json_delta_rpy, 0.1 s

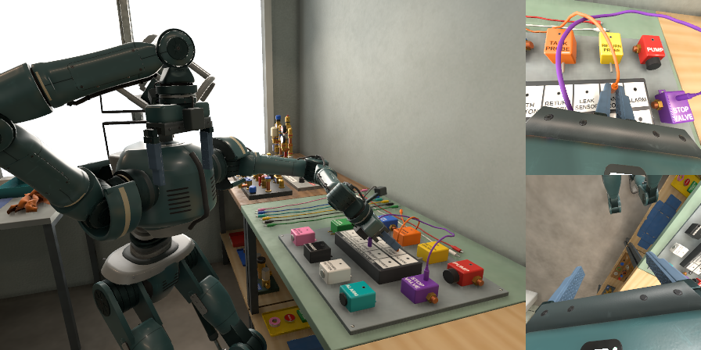R 300 -189 367, 0 0 -100, 0 100 0, 110. L 583 287 75, 60 41 -69, 56 -83 0, 10. Base. Camera 750 -601 519, -54 80 -27, 83 55 -3

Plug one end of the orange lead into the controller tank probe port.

{"left": {"grip": 0.18}}
